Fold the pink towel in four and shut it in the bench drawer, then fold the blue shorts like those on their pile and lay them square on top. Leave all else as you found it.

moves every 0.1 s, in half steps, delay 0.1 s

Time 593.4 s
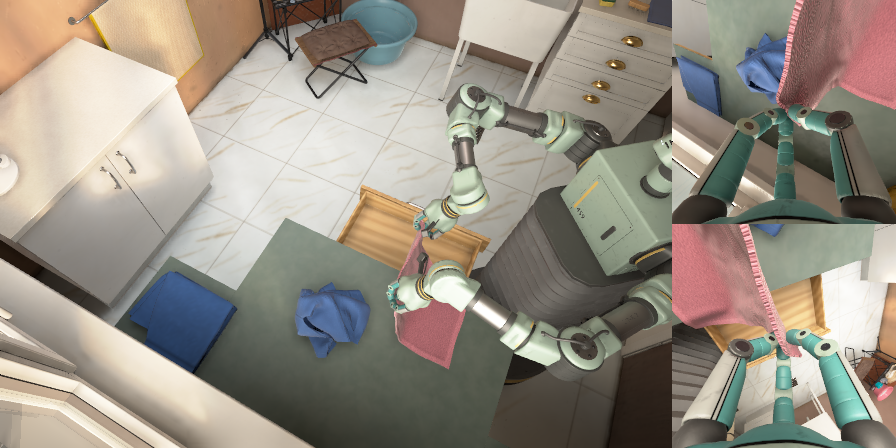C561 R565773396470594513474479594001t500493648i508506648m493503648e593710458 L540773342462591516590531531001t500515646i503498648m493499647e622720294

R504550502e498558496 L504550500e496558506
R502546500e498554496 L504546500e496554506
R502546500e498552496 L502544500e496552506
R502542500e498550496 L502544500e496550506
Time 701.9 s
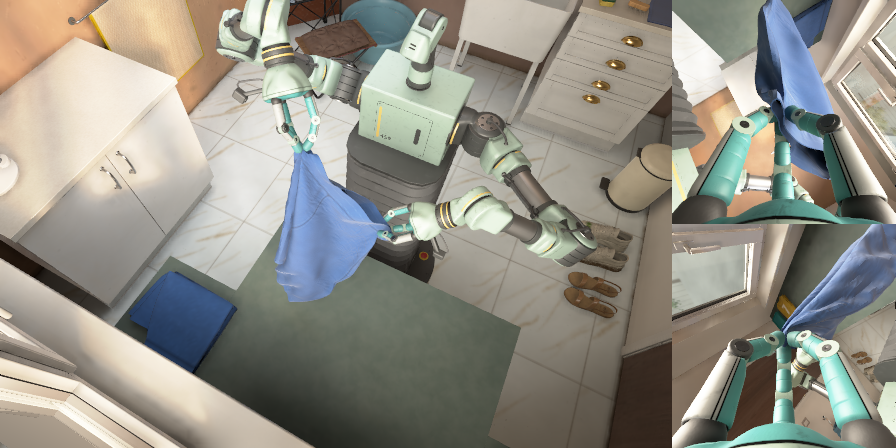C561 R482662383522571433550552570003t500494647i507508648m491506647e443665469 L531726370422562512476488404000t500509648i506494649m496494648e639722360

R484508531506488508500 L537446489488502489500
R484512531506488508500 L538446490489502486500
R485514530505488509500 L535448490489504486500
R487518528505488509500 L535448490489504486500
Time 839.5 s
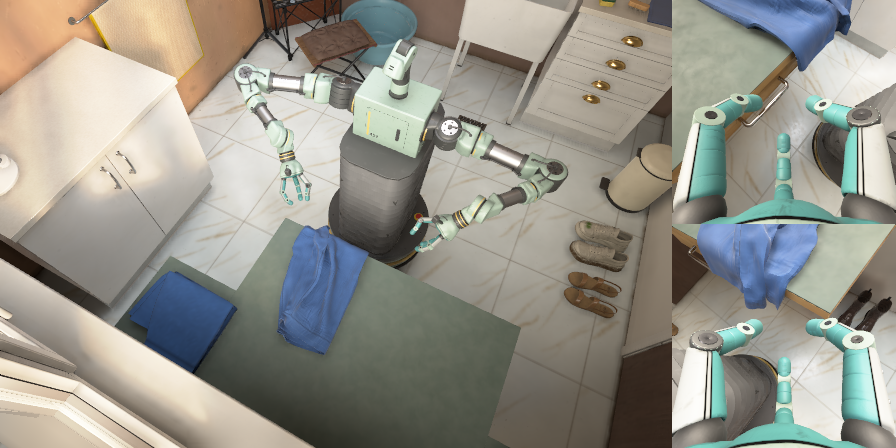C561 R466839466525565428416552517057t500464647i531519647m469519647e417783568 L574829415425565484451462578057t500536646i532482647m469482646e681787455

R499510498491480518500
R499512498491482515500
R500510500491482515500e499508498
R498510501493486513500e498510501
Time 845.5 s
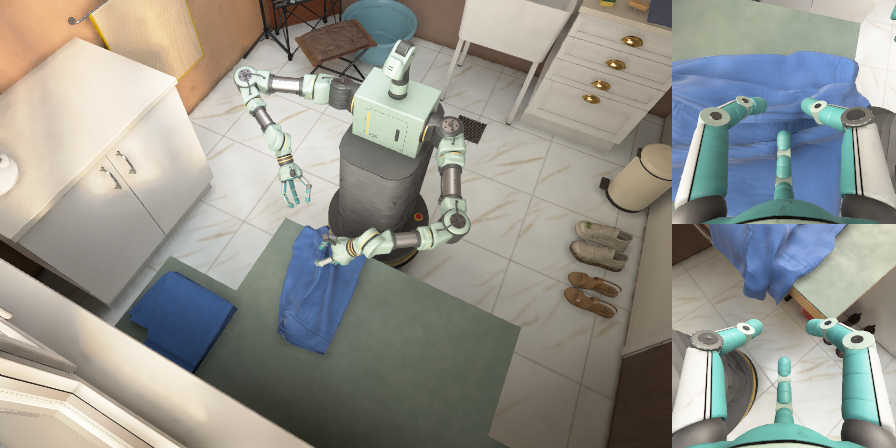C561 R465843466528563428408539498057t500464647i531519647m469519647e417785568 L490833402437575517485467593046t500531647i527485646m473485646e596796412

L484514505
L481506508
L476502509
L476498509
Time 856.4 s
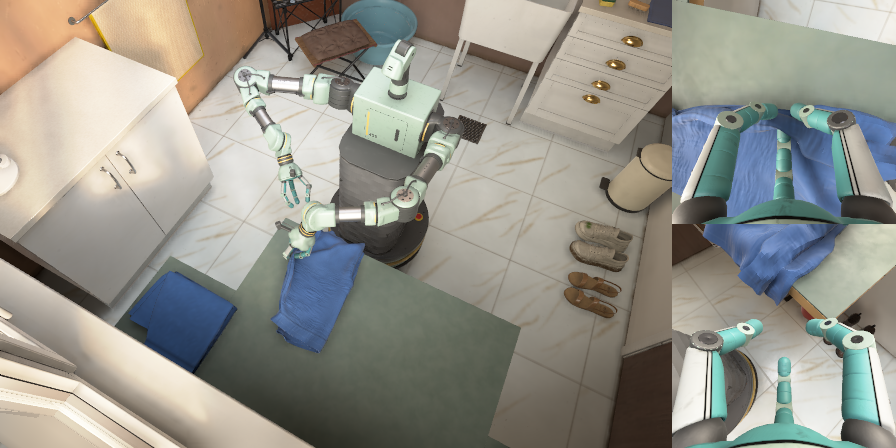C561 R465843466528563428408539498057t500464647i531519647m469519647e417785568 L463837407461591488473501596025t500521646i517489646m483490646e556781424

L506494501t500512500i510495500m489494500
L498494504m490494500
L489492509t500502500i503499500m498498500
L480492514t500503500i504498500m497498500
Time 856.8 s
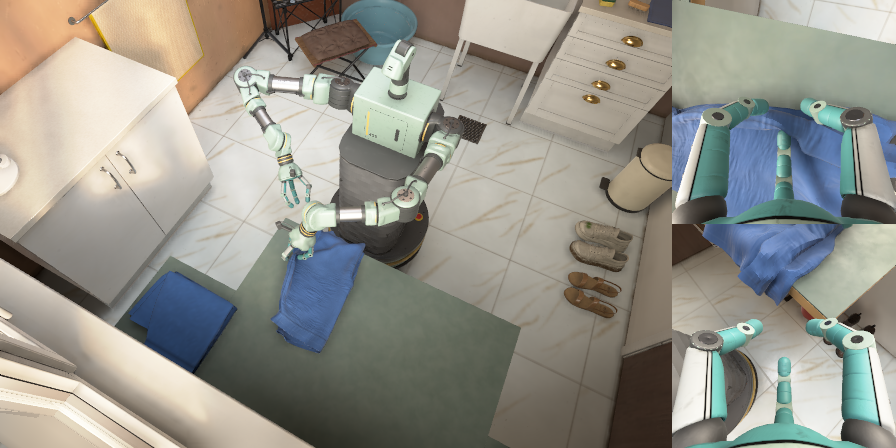C561 R465843466528563428408539498057t500464647i531519647m469519647e417785568 L463837407461591488473501596045t500531647i526485646m474485646e556781424

L475490517
L474488519m497498500
L473484517
L471480521
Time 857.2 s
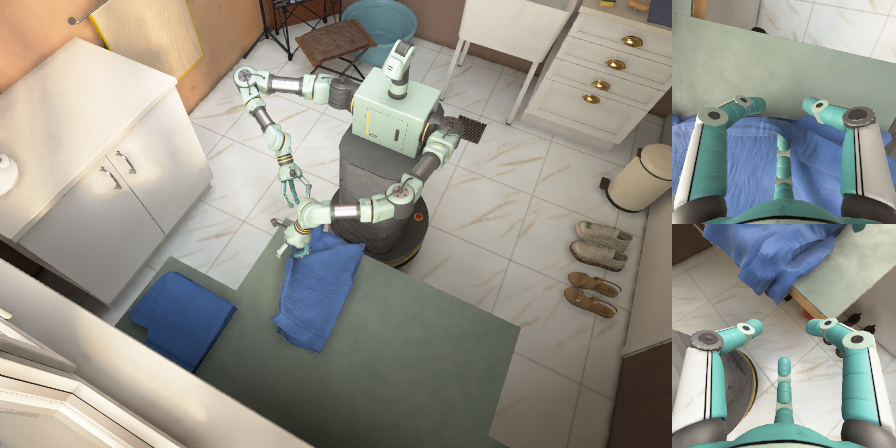C561 R465843466528563428408539498057t500464647i531519647m469519647e417785568 L458835410461591488473501596050t500533647i528484646m472483646e551780427

L471476521
L471470524
L476466522
L487460516501500502500
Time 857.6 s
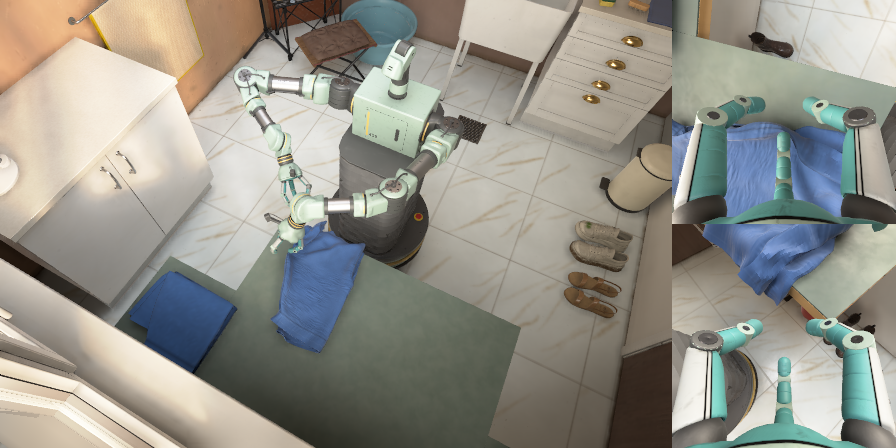C561 R465843466528563428408539498057t500464647i531519647m469519647e417785568 L453831413461591489473501596050t500533647i528484646m471483646e546778432

L500454510504502505500t500499500
L515446506504502507500m501501500
L525442503505502509500m500501500
L533440502505502509500t500496499i495503499m505503499
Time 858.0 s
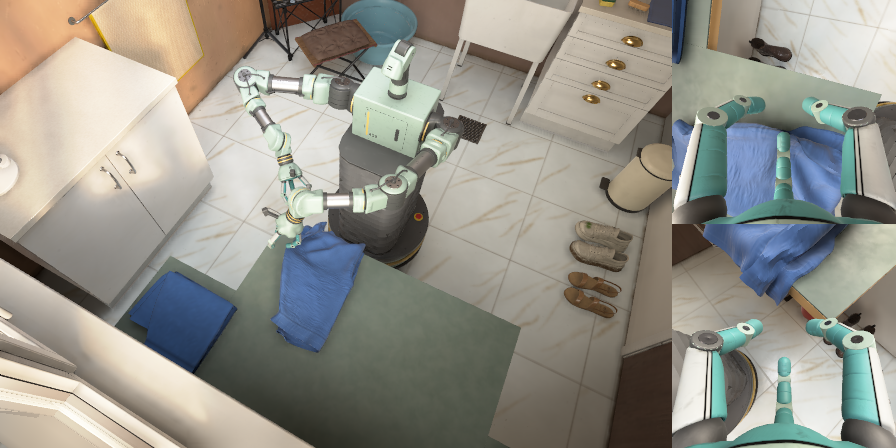C561 R465843466528563428408539498057t500464647i531519647m469519647e417785568 L453825414459591490474499596050t500532647i528484646m471483646e546775432

L537444501506502511500t500499500i499501500m502501500
L541456500508502509500t500497499i496502499m504502499
L544466500508502509500t500501501i501499501m499500501
L545480502508502509500
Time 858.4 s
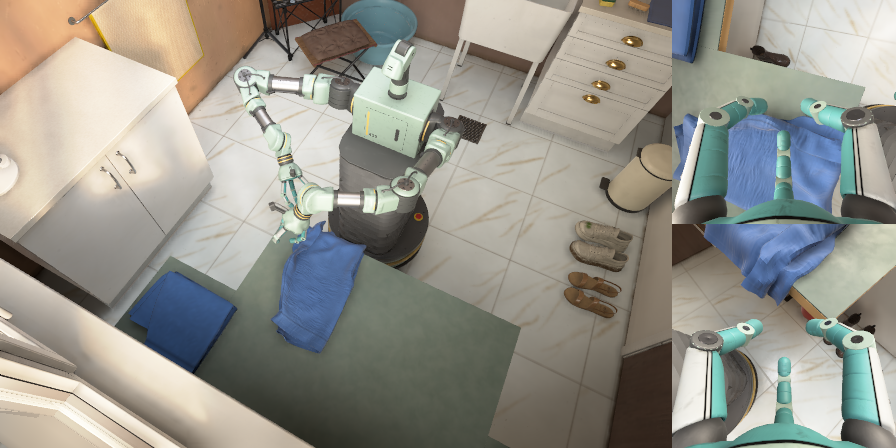C561 R465843466528563428408539498057t500464647i531519647m469519647e417785568 L459816414453588494475493597044t500530646i526485646m474485646e556771426

L545490502509502508500
L547496503509502508500
L548498502509502508500
L549500504509502508500
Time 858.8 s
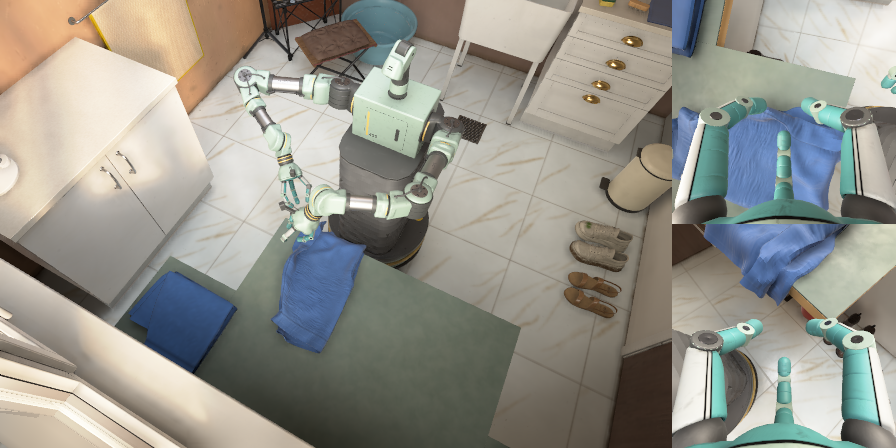C561 R465843466528563428408539498057t500464647i531519647m469519647e417785568 L465815415450586498476488596047t500531647i527484647m473484647e563772422

L552500504509502508500
L553500505509502508500
L556500506508502506500m501500500
L556502506508504506500e558530479
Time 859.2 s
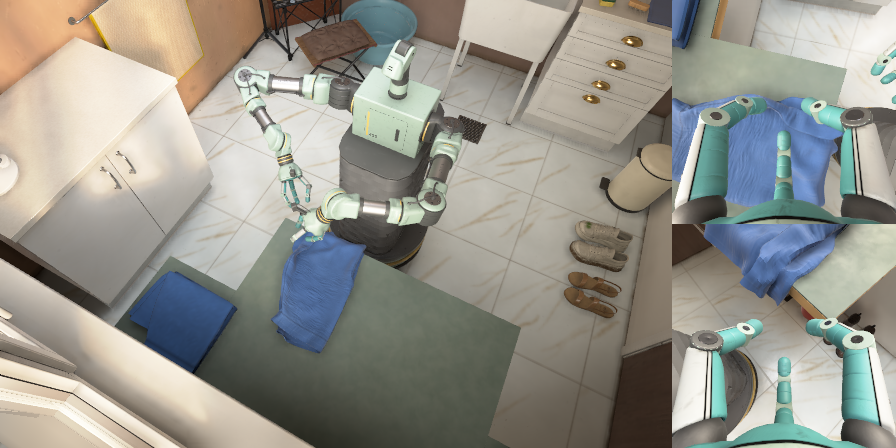C561 R465843466528563428408539498057t500464647i531519647m469519647e417785568 L473816415446584503478482596047t500531647i527484647m473484647e576776416

L558502507508504506500
L558504507509502508500
L556504506509502508500
L558506507508502506500
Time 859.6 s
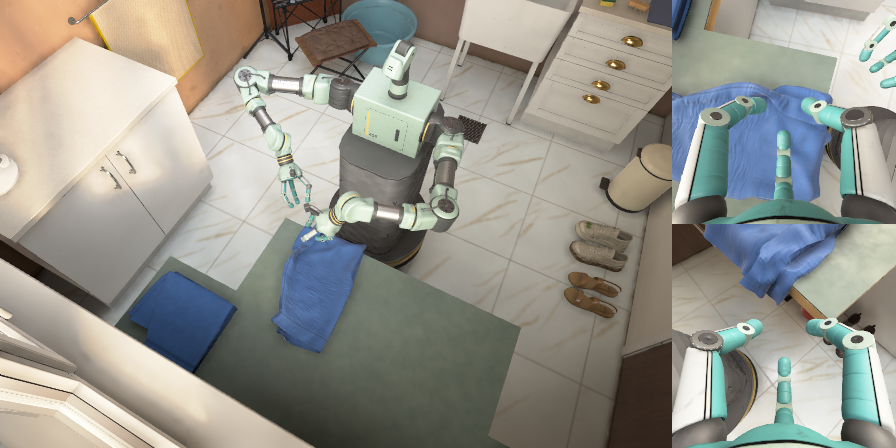C561 R465843466528563428408539498057t500464647i531519647m469519647e417785568 L481816416443582507480478595046t500531647i527484647m473484647e583779414

L558506507508502506500t500499500
L556508509508502506500
L555508507508502506500
L553508505507502505500
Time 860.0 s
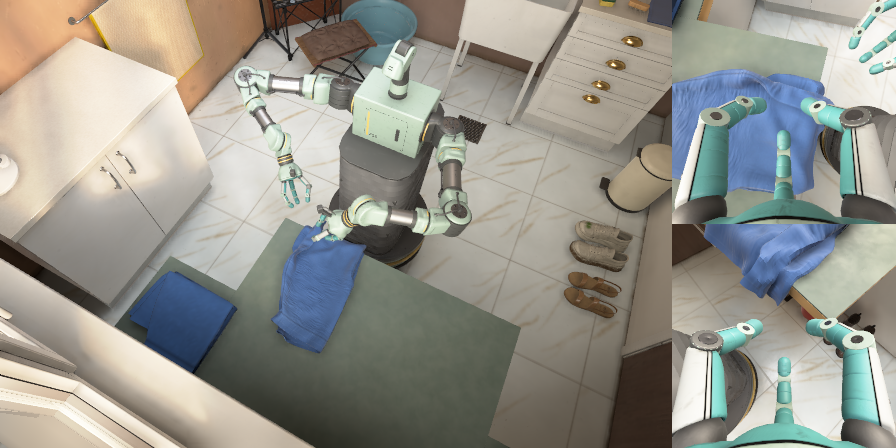C561 R465843466528563428408539498057t500464647i531519647m469519647e417785568 L491818418439579512482472594046t500530647i527484647m473484647e596784411

L552508507505502506500
L549508506505502506500
L546510506
L543510506505502503500
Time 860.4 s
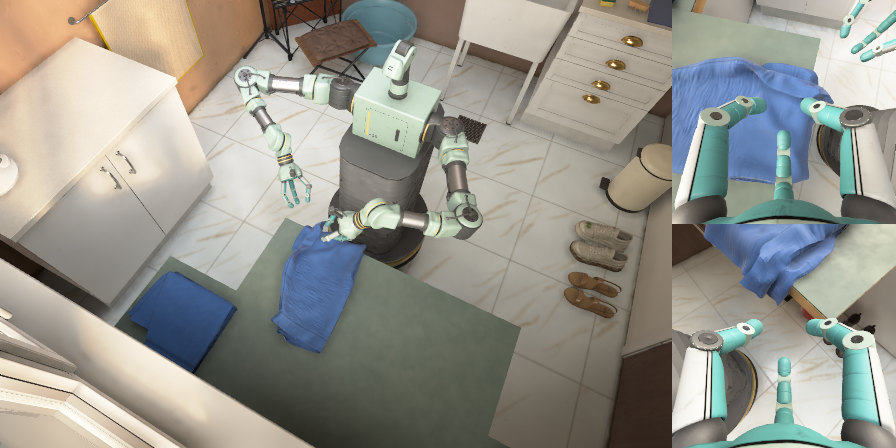C561 R465843466528563428408539498057t500464647i531519647m469519647e417785568 L497819418437577514484470594046t500530647i527484647m473484647e603787411

L539508504505502503500
L528504503
hold
L507498502
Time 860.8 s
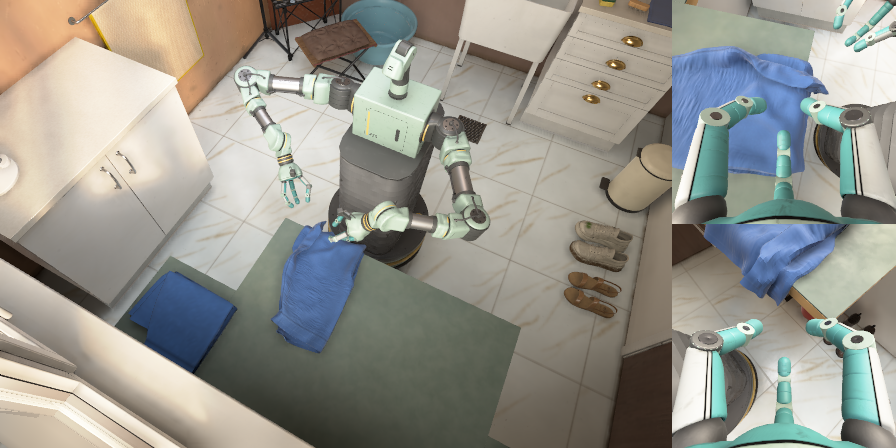C561 R465843466528563428408539498057t500464647i531519647m469519647e417785568 L503821419436575517485467593046t500530647i527484647m473484647e610790411

hold
hold
R505492496503502500500i499499500m501499500 L513498503498498501500
R506486492507506499500t500501500 L524498504498496501500
R510482487510510500500 L535498505500494503500
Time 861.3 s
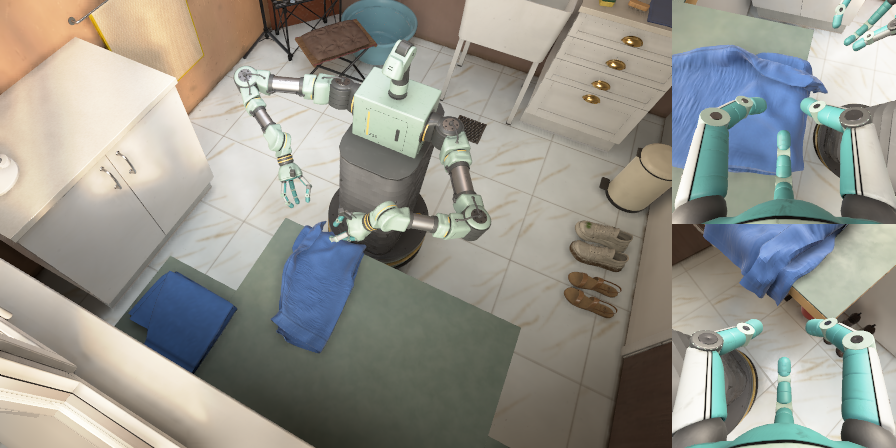C561 R465843465528564428408539499055t500464647i531518647m469518647e417785567 L504821419436575516485467593046t500530647i527484647m473484647e611790411

R513478484513512500500t500502499i498499499m502499499 L542500504501492502500t500501500
R515478483514512499500i499499500m501499500 L547500503501492502500
R516476482516514497500i499499500m501499500 L548502505500492503500m499500500
R516476479517514499500t500504499i495497498m506497498 L551502505500490503500
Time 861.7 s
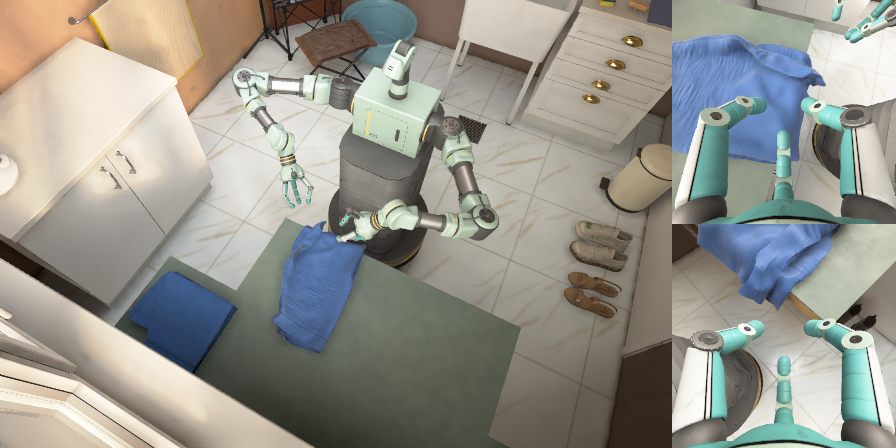C561 R467840463524568431408539507052t500466646i530517647m470517647e417783562 L510821419435575514481467592046t500531647i527484647m473484647e617790412

R519476479519516498500t500502501i498499500m502499500 L555504507501490504500i501500500
R521478478520516499500t500504499i493496498m507496498 L558504507501488504500
R524478478522518498500t500501501i500500501m500500501 L558504507501488504500t500501500
R525482480522520498500t500504499i495497499m505497499 L558506507500488503500
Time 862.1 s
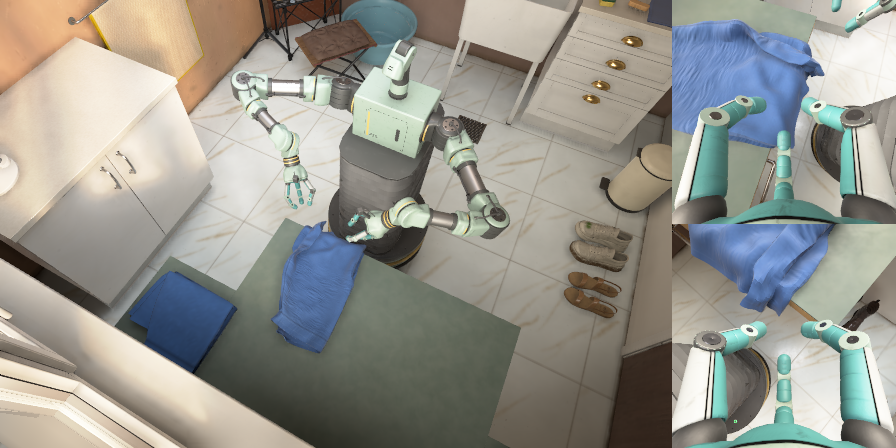C561 R470837459519576438410539521042t500470646i525514646m476514646e417777550 L519822420432573509476466591047t500531647i528484647m473484647e629792415

R528484480522520498500t500499501i502501501m498501501 L558508507500488503500i501499500m499499500
R529488482520520499500t500500501i501501501 L558510507500488503500
R530490483520520499500t500499501i501501501m499500501 L556510506501488504500t500501500
R530492483516524500500t500504499i495497499m505497499 L556512506501488504500
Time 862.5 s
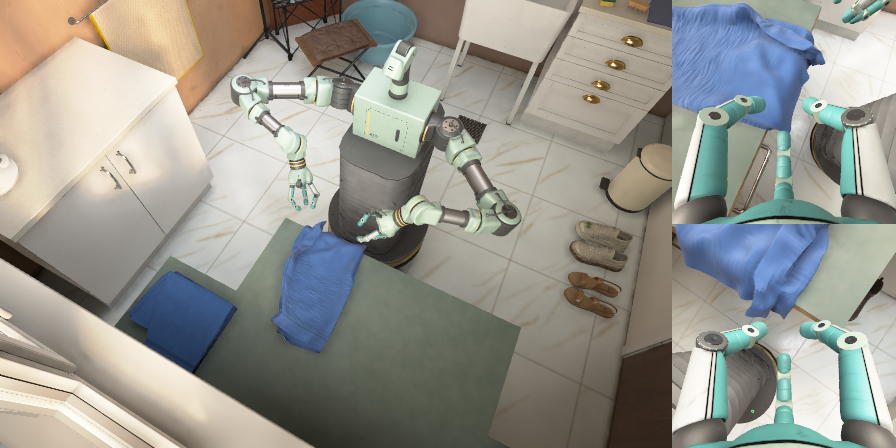C561 R474835456513583445414536535043t500470647i526515647m475515647e419771538 L528824421430572504470466589049t500532647i528484647m472484647e639794418

R531494485513526503500t500501500i499500500m500499500 L555512504501488504500t500501500i501500500m499499500
R533498486511528504500t500505499i496497499m504498499e531468418 L553514505501486504500
R535498487509526505500t500500501i501500500m500500501 L552516507501486504500t500501500i501499500
R535500487509526505500t500503499i496497499m505498499 L549522506499486506500
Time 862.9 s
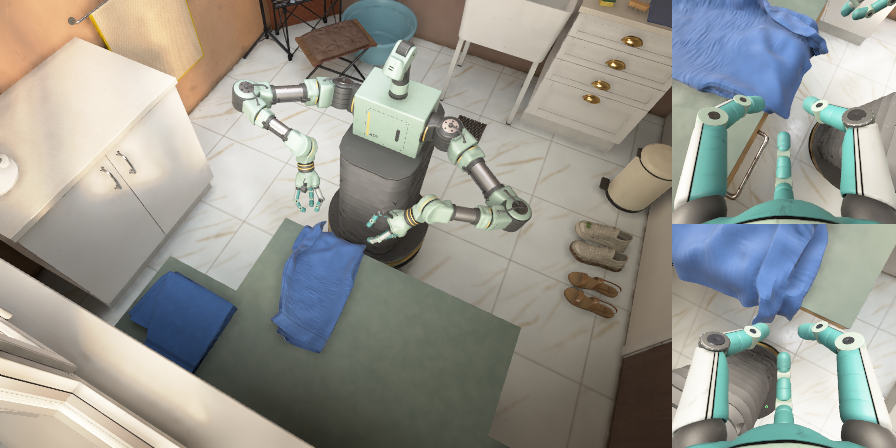C561 R479835454504587450419532550036t500474646i522513646m478513646e424766526 L537827421428570499464464586051t500533647i529483647m471483647e649795424

R535500489509526505500t500501500i500500501m500501500 L546526506499486506500t500502500i501499500m499500500
R535502489509526505500t500501500m499500500 L543530506499484508500
R534502491509524505500m499500500 L541532506499484508500m499499500
R535504492508524506500m499500500 L539534507499486506500
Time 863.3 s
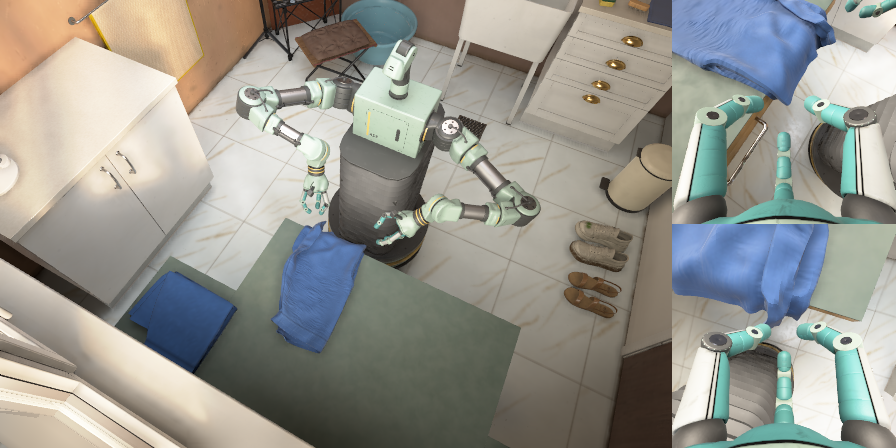C561 R483835452496589454426528561035t500474646i522513647m478513646e428763516 L543831421426567494459463584054t500535647i530483647m470483647e656796428

R533504493507522505500i499499499 L535534505499488506500i501500500m499499500
R532504495507520505500t500501500i499500500m500500501 L532532505499488506500
R529506494505518503500m499501501 L528532506499488506500
R526506497507516502500t500504499i495497499m504498499 L525528505499490506500
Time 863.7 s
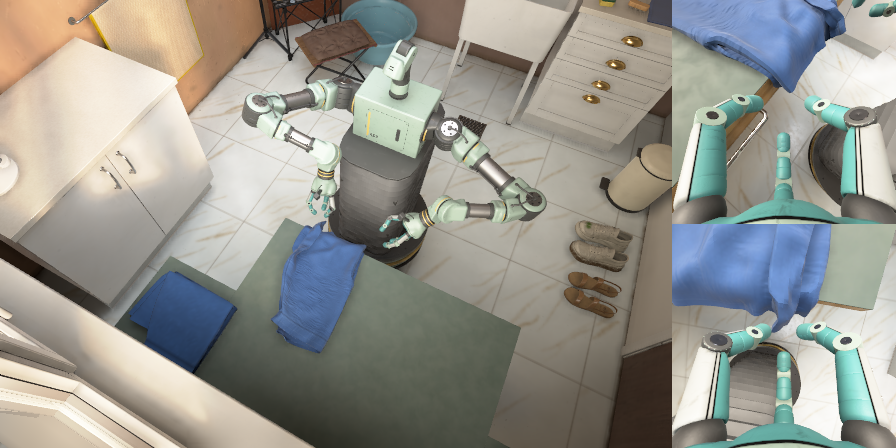C561 R489836450488590459433523570035t500475647i522512647m478513647e435761505 L549836422425565488455462581055t500535647i531482647m469482647e663798434

R522506498505514503500t500501500i499500500m501500500 L519524505500492503500
R514504499504510502500m501499500 L514516504
hold
hold
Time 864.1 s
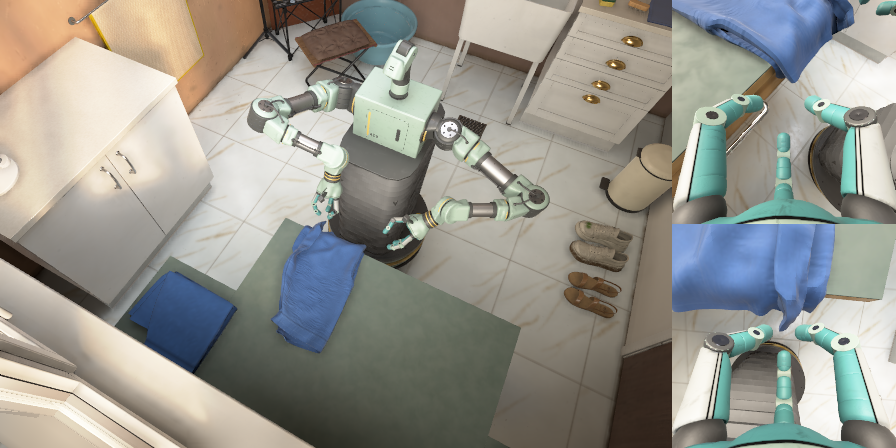C561 R492838450484591463438520576032t500476646i520512646m479512647e441760499 L552840422424563485452461579055t500535647i531482647m469482647e667799438

Ri501500500
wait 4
L497496503
hold
hold
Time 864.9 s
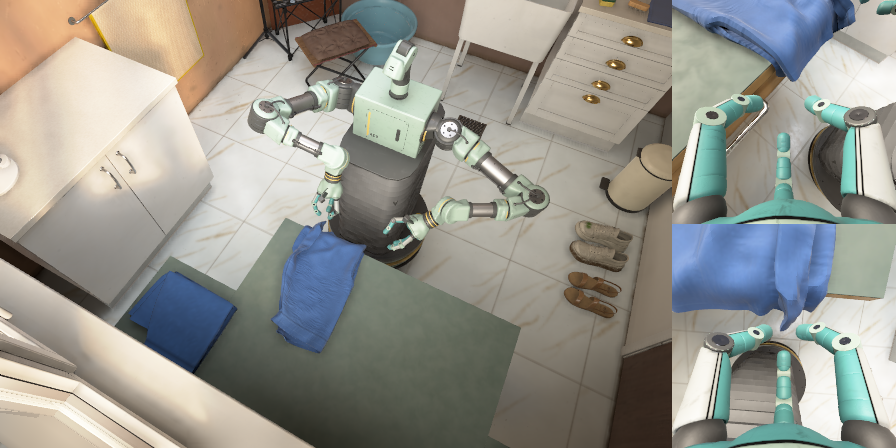C561 R492838450484591463438520576032t500476646i521512647m479512647e441760498 L552841422424563485452461579055t500535647i531482647m469482647e667799438

hold
hold
R497504500
R496514495
R494524489
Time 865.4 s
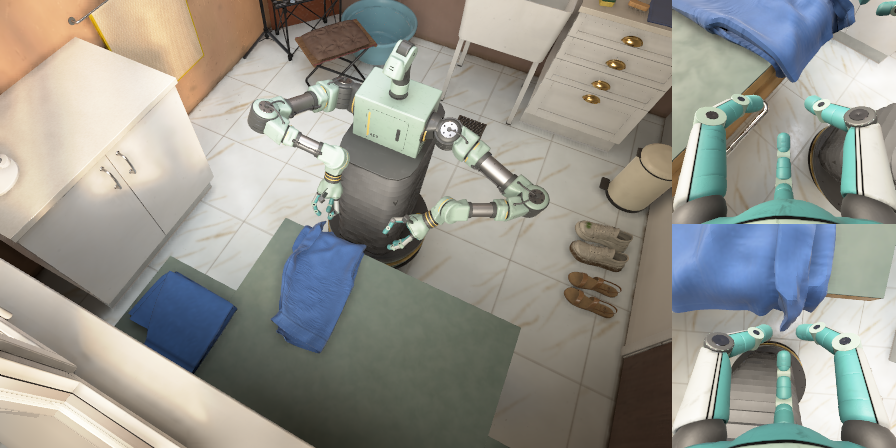C561 R492838449484591463438520576032t500476646i521512647m479512647e441761498 L552841422424563485452461579055t500535647i531482647m469482647e667799438

R493532488
R492534484
R493536485
R493532485
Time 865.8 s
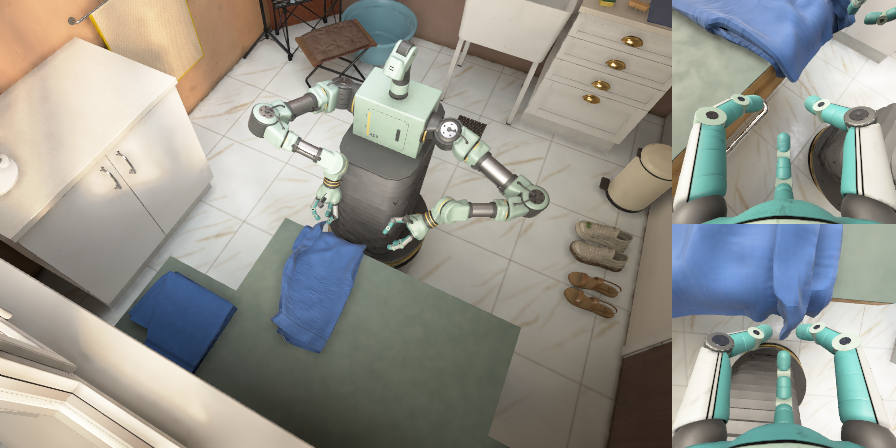C561 R491844447484592463438520576032t500476646i521512647m479512647e441765496 L552841422424563485452461579055t500535647i531482647m469482647e667799438

R494526489
R495516494
hold
hold
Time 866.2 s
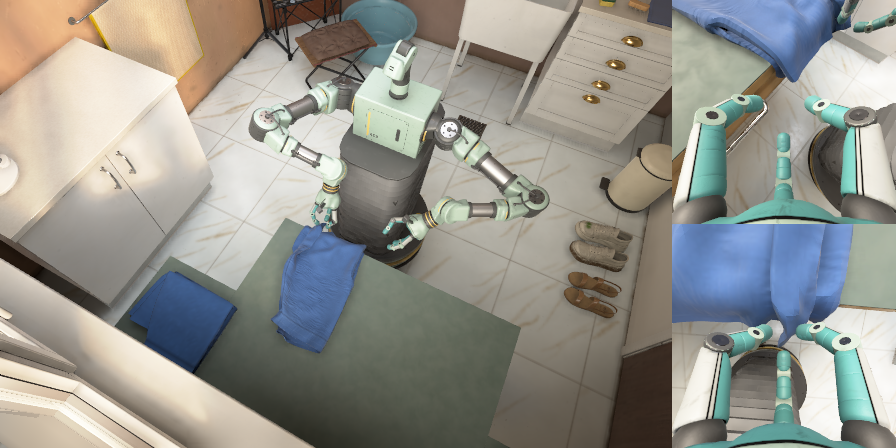C561 R490848445484592463438520576032t500476646i521512647m479512647e441768495 L552841422424563485452461579055t500535647i531482647m469482647e667799438

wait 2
R500506500t500502500i497499500m503499500
R499512498t500505498i493496497m507496497
R499512498t500503500i498499500m503499500
Rt500504500i497498500m503498500
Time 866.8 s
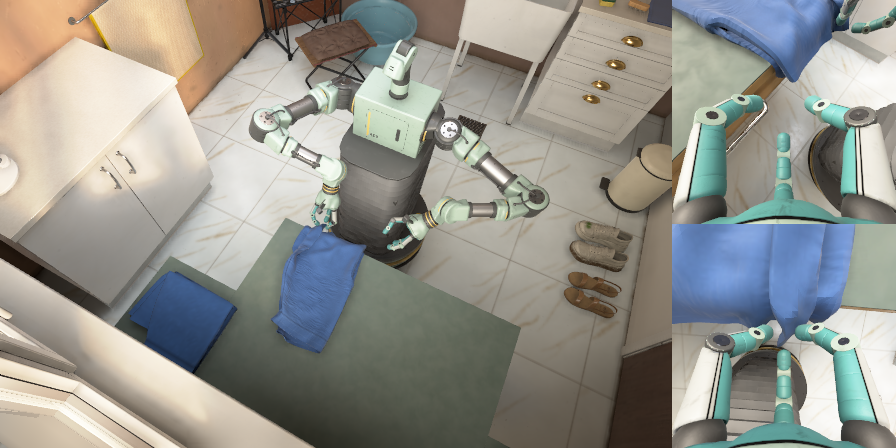C561 R490849445484591463438520576024t500479646i517510645m483510645e441769495 L552841422424563485452461579055t500535647i531482647m469482647e667799438

R500502500m502499501
Rt500504501i497498501m503498501
Rt500504500i497498500m504498500
R500498503t500504500i496498500m504498500
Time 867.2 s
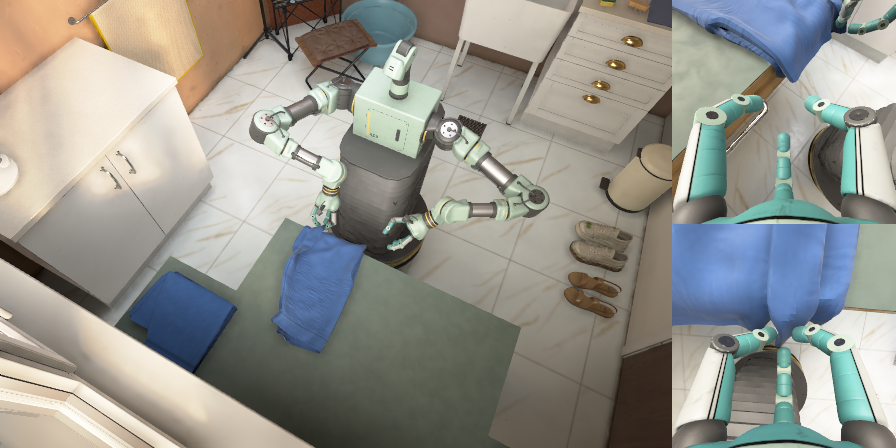C561 R490850444484591463438520576019t500483647i516509647m485509647e441770494 L552841422424563485452461579055t500535647i531482647m469482647e667799438

Rt500505500i496498500m505497500
Rt500504500i496498500
Rt500505500i496498500m504497500
Rt500505500i496497500m505497500
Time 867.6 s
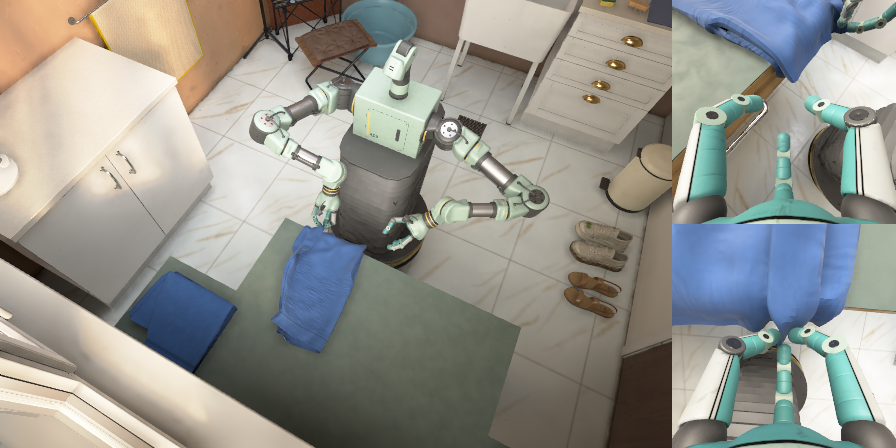C561 R490850444484591463438520576009t500488647i511507647m490506647e441770494 L552841422424563485452461579055t500535647i531482647m469482647e667799438

Rt500505500i496497500m505497500
Rt500506500i495497500m506496500
Rt500505499i495497500m506495499
Rt500502498i494496499m507494498
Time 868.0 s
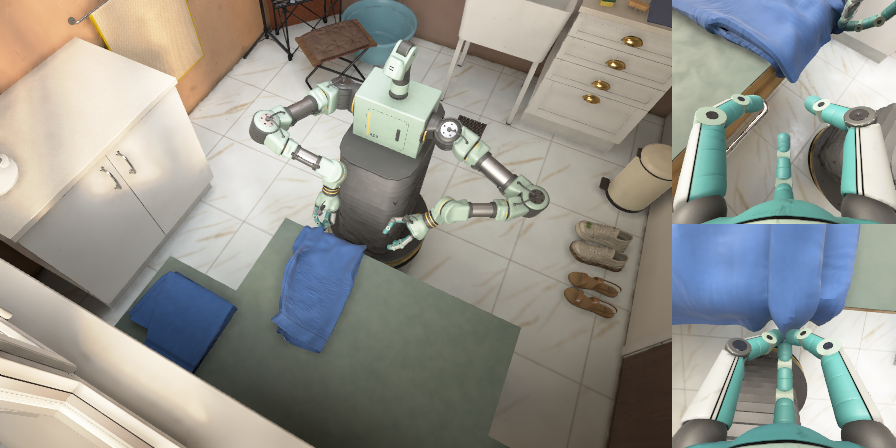C561 R490850444484591463438520576003t500490649i508505648m493506649e441769494 L552841422424563485452461579055t500535647i531482647m469482647e667799438

Ri493495499m505496498
Rt500507497i494496497m507494496
Rt500519491i482489487m521487485
Rt500530482i471482473m532481471
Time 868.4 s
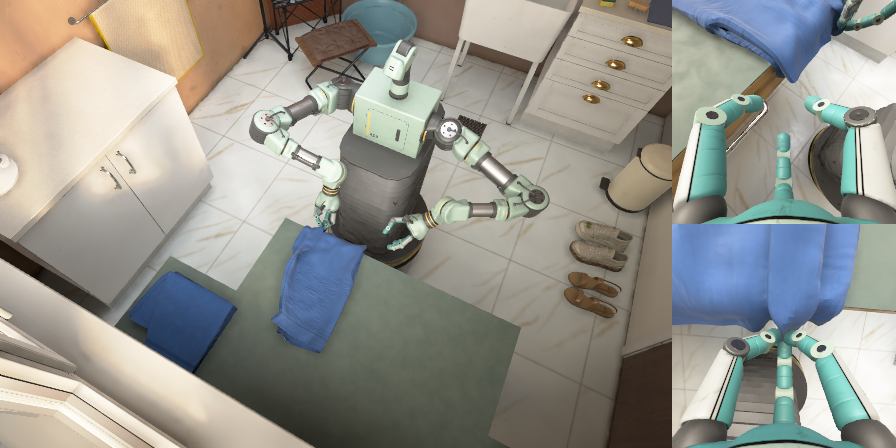C561 R490850444484591463438520576000t500490648i505505648m494505649e441769494 L552841422424563485452461579055t500535647i531482647m469482647e667799438

Rt500534476i465478463m538477461
hold
Ri466478464
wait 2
R498490507496498498500
R495482509493496495500
R493474513489492493500
R490470516488490492500
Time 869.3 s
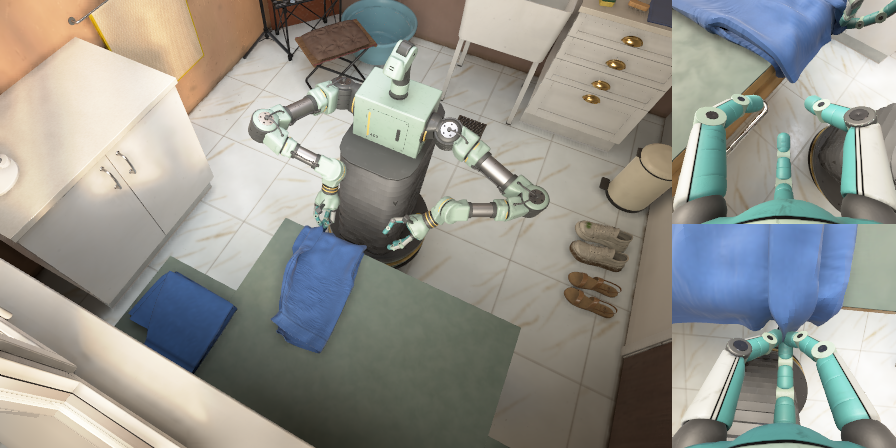C561 R489848445486591460437523575000t500491648i505505648m495505649e439769497 L552841422424563485452461579055t500535647i531482647m469482647e667799438

R488468517485490491500
R487468519485488491500
R485474520482488491500
R482480522481486490500
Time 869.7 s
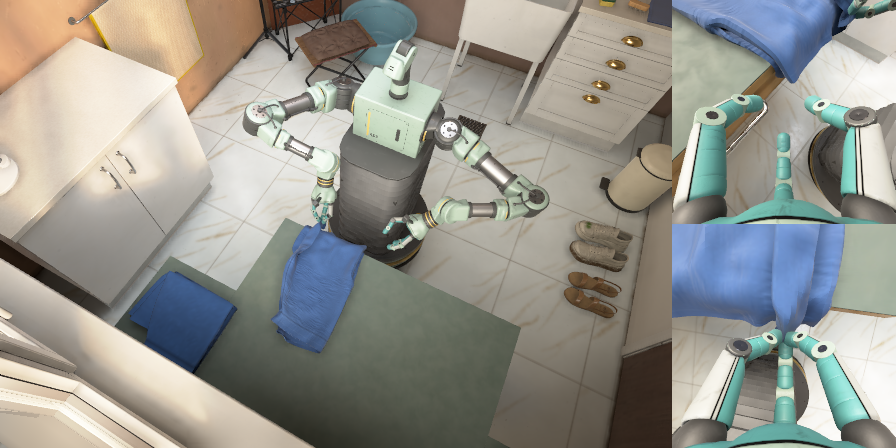C561 R488843447493588452434532568000t500491648i505505648m495505649e433769505 L552841422424563485452461579055t500535647i531482647m469482647e667799438

R479488522481484490500
R478492521483484488500
R475496520483484488500e459528580
R477496519483484488500
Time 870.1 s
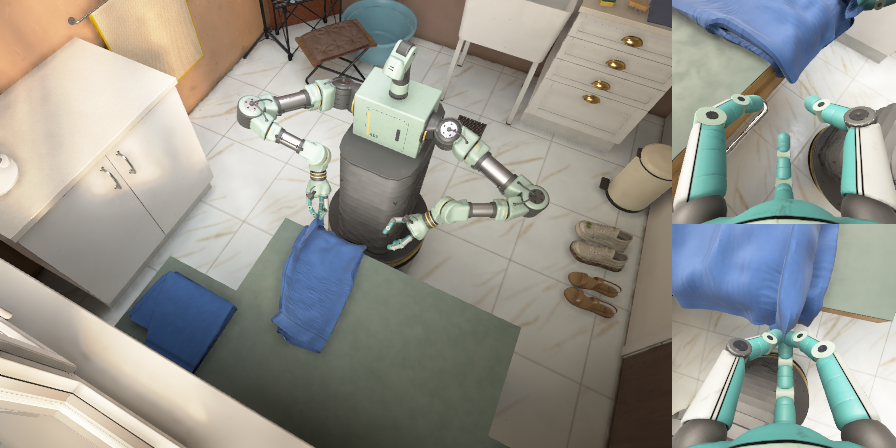C561 R485842450503583444431542559000t500491648i505505648m495505649e425773517 L552841422424563485452461579055t500535647i531482647m469482647e667799438

R474498519484484490500
R477498519484484490500
R475498517485484491500
R477498516485486491500
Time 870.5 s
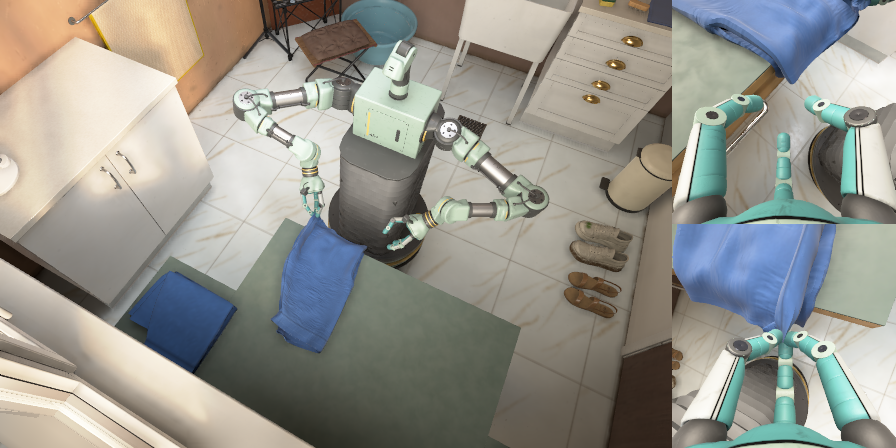C561 R481842452512577437429551548000t500491648i505505648m495505649e420778530 L552841422424563485452461579055t500535647i531482647m469482647e667799438

R479498515488488492500
R482498512489490493500
R488498510
hold
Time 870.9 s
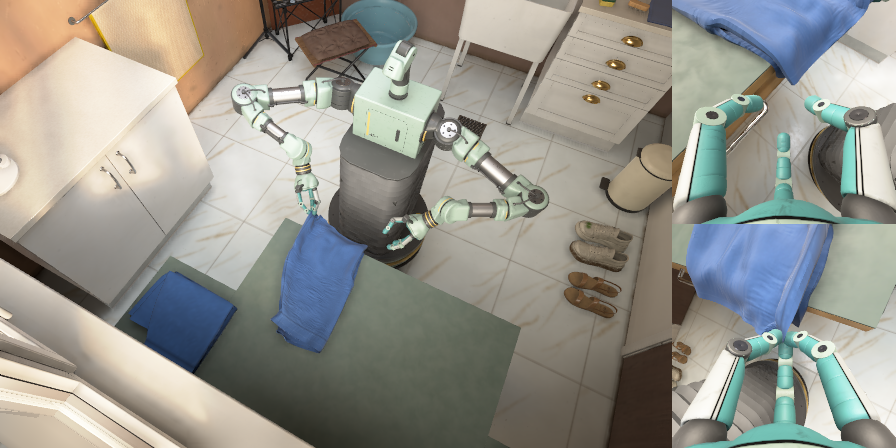C561 R478842454519573434428556541000t500491648i505505648m495505649e418781538 L552840422424563485452461579055t500535647i531482647m469482647e667799438

hold
hold
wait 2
L500498503
hold
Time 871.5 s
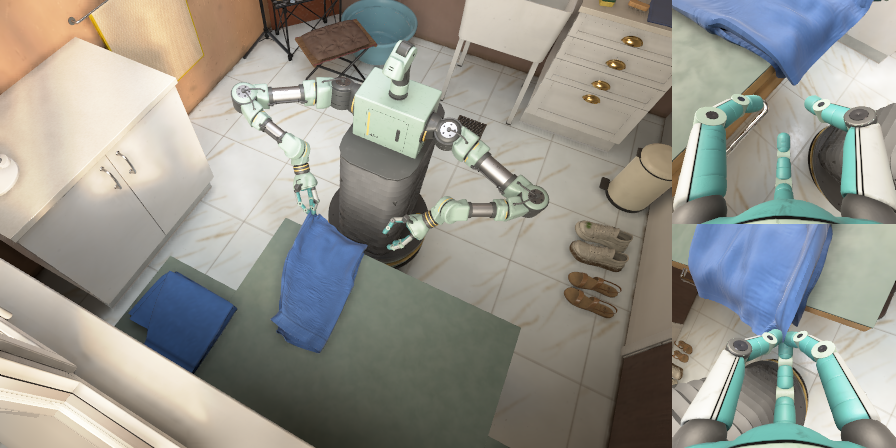C561 R478842454519572434428556540000t500491648i505505648m495505649e417781541 L552841422424563485452461579055t500535647i531482647m469482647e667799438

hold
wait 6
R495500504497498497500
R491502505495498494500
R485508507494496489500
